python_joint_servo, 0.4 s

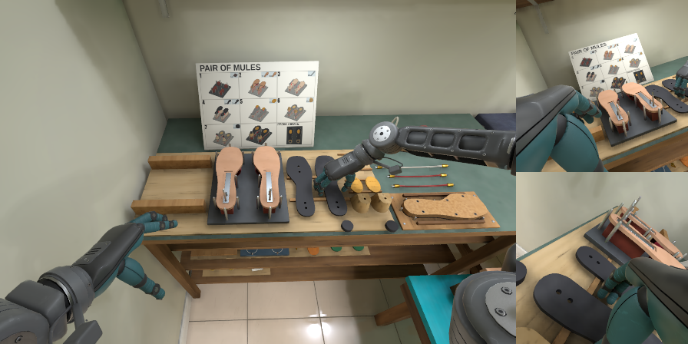R joints 63 107 -92 101 137 -48 -83, 343 -537 906, 1 2 -100, 63 77 3, 65, tips 15 7 124, 23 87 126, 6 87 125, -10 40 66. L joints 36 7 -28 120 50 -93 20, 437 -51 1107, -14 -39 -91, -70 69 -18, 96, tips 15 12 123, 21 -106 124, 4 -106 125, -13 -107 122. Torso joints 362. Head -46 50. Camera 213 -56 1522, 44 -46 -77, -72 -69 0
right.servo_j([1.102, 1.867, -1.599, 1.770, 2.395, -0.842, -1.457])
right.gripper.move(0.065)
right.move_thumb(0.015, 0.007, 0.124)
right.move_index(0.023, 0.087, 0.126)
right.move_middle(0.006, 0.087, 0.125)
right.move_ring(-0.010, 0.040, 0.066)
left.servo_j([0.627, 0.123, -0.492, 2.098, 0.871, -1.625, 0.340])
left.gripper.move(0.096)
left.move_thumb(0.015, 0.012, 0.123)
left.move_index(0.021, -0.106, 0.124)
left.move_middle(0.004, -0.106, 0.125)
left.move_ring(-0.013, -0.107, 0.122)
torso.move(0.362)
head.move(-0.810, 0.877)

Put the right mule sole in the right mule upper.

right.gripper.move(0.050)
right.move_thumb(0.015, 0.015, 0.124)
right.move_index(0.023, 0.079, 0.126)
right.move_middle(0.006, 0.078, 0.125)
right.move_ring(-0.010, 0.040, 0.067)
head.move(-0.808, 0.878)
